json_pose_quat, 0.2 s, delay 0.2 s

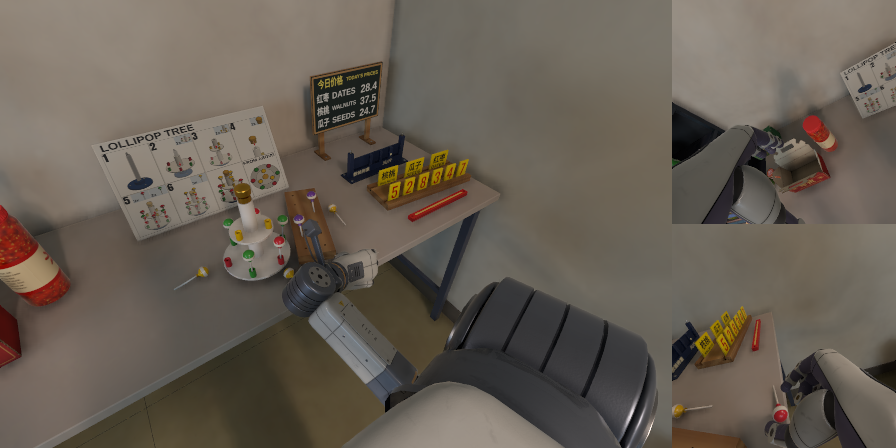R 413 -469 84, 57 -53 -62, -65 -76 6, 23, tips 15 20 125, 15 74 125, 6 43 74, -10 41 66, -22 39 60. L 623 80 547, 0 0 -100, -100 0 0, 96, tips 15 12 123, 21 -106 124, 4 -106 125, -13 -107 122, -28 -104 102. Base. Head -48 42. Camera 106 -63 631, 50 -56 -66, -75 -66 0
{"right": {"position": [0.413, -0.469, 0.084], "rotation": [0.174, 0.850, -0.298, 0.398], "gripper": 0.023, "thumb": [0.015, 0.020, 0.125], "index": [0.015, 0.074, 0.125], "middle": [0.006, 0.043, 0.074], "ring": [-0.010, 0.041, 0.066], "little": [-0.022, 0.039, 0.060]}, "left": {"position": [0.623, 0.080, 0.547], "rotation": [0.000, -0.707, 0.707, 0.000], "gripper": 0.096, "thumb": [0.015, 0.012, 0.123], "index": [0.021, -0.106, 0.124], "middle": [0.004, -0.106, 0.125], "ring": [-0.013, -0.107, 0.122], "little": [-0.028, -0.104, 0.102]}, "base": [0.000, 0.000, 0.000], "head": [-0.844, 0.727]}

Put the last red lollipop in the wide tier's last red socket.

{"right": {"position": [0.406, -0.487, 0.059], "rotation": [0.188, 0.813, -0.402, 0.378], "index": [0.015, 0.073, 0.125], "middle": [0.006, 0.043, 0.075], "little": [-0.021, 0.039, 0.060]}, "head": [-0.841, 0.727]}
